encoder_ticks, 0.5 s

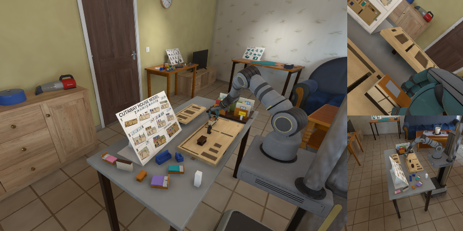R joints 19 54 -33 91 90 46 -105, 488 -287 48, 0 4 -100, 100 1 0, 19, tips 13 24 104, 20 55 105, 5 55 105. Torso joints 576. Base. Camera 89 784 637, 51 -73 -46, -81 -58 2
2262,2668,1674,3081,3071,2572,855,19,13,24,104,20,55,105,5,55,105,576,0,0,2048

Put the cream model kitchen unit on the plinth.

2263,2667,1674,3081,3069,2575,852,4,15,42,98,19,47,102,4,46,101,576,0,0,2048
